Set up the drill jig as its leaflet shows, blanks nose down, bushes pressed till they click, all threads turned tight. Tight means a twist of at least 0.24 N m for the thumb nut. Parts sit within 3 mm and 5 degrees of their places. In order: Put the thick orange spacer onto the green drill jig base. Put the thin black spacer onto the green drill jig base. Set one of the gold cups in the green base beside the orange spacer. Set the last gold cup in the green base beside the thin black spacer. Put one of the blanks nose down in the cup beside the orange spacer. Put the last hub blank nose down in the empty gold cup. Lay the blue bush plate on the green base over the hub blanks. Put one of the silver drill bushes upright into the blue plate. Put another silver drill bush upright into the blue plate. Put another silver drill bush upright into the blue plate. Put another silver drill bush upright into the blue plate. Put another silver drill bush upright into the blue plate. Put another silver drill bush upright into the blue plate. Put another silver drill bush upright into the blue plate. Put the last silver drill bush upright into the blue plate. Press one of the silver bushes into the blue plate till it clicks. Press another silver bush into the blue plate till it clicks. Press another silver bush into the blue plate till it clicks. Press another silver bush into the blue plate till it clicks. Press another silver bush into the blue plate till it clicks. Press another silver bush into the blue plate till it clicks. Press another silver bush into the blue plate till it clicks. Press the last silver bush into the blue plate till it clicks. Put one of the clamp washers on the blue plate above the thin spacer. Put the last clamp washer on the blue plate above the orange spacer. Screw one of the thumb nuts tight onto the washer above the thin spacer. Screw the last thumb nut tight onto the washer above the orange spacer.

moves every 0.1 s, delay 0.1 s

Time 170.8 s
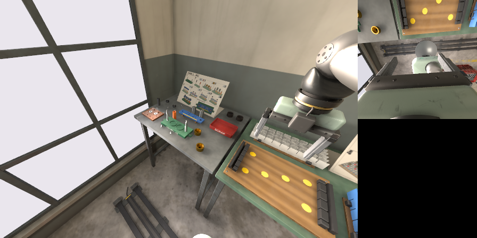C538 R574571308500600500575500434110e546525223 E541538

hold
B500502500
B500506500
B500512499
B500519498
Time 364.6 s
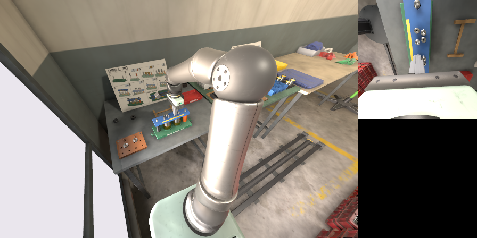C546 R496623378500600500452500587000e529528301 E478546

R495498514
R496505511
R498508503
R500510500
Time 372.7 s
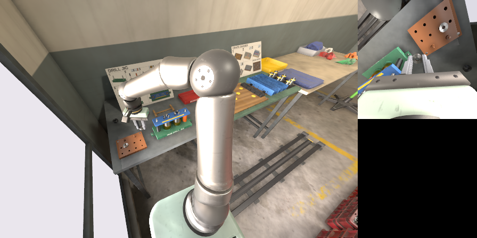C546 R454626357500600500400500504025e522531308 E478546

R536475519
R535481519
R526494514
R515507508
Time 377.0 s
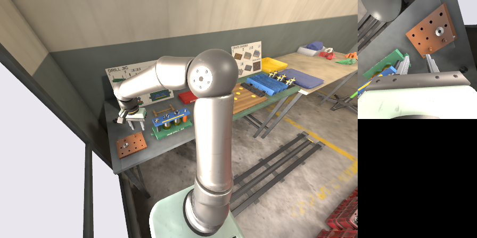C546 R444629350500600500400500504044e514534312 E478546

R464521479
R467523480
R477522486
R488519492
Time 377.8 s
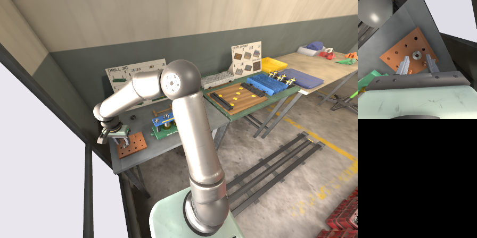C546 R427643340500600500400500504044e503540319 E478546

hold
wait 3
R500506500
R500512500
R500513500
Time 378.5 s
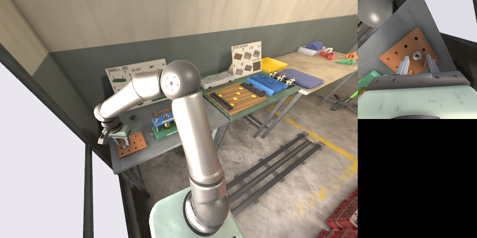C546 R427645340500600500400500504044e502541320 E478546

R501510500
R501507500
R500504500
hold
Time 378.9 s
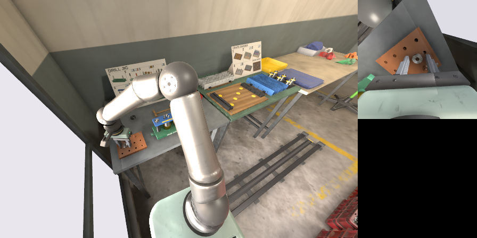C546 R427649340500600500400500504044e501542321 E478546

hold
R500500501500500500470
hold
hold
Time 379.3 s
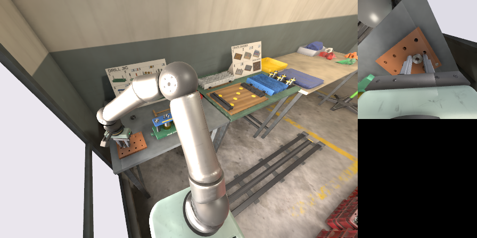C546 R427649340500600500400500504027e501542321 E478546

hold
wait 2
R501486500
R504470502
R516462508e522486487
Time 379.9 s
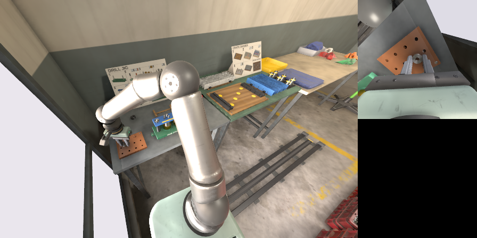C546 R428640341500600500400500503027e503539319 E478546

R527463515
R536468521
R541475522
R544480524
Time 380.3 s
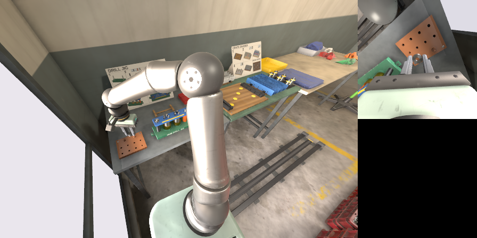C546 R442628349500600500400500504027e516533311 E478546

R544481525
R544482525
R545482525
R544482525
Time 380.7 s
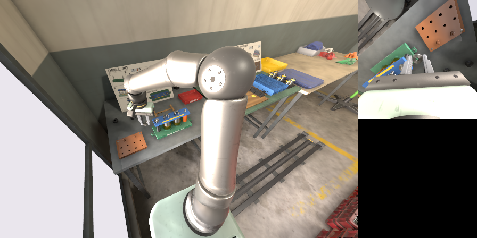C546 R462620360500600500400500504027e525529303 E478546

R544482525
R545482525
R545482525
R545482525
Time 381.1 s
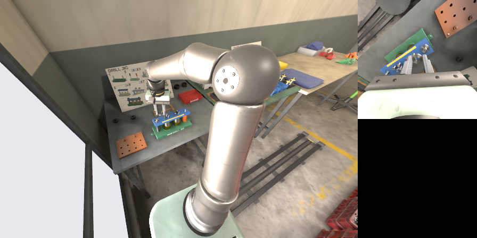C546 R482612371500600500400500504027e530527299 E478546

R545484525
R545488525
R545496525
R540512523
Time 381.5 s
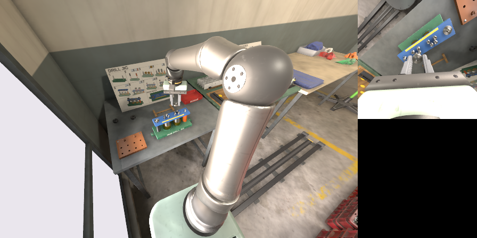C546 R502607382500600500400500504027e535528300 E478546

R532527518
R518531511
R507526504
R501515500e505503505
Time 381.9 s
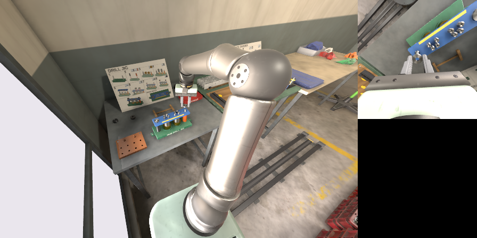C546 R511619387500600500400500504027e540531307 E478546

hold
hold
hold
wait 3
R500503501501501500500
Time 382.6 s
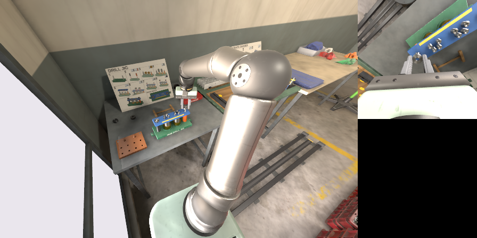C546 R511620387500600500400500504027e540531307 E478546

R499507502
R499507501501500500500
R500506500
hold
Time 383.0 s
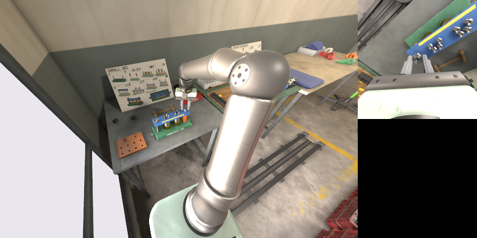C546 R511622388500600502400500504027e541532308 E478546

R500502500
hold
hold
R500505500
R500509500
